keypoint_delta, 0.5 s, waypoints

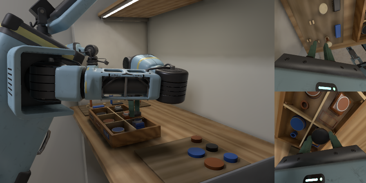R -21 270 897, -1 100 -1, 34 1 94, 56. L -276 203 1299, -1 100 0, -3 0 -100, 24. Base. Camera 358, -1 19 98, 100 4 0

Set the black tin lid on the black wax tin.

R362491634503501511495501491 L500500500 B500500500
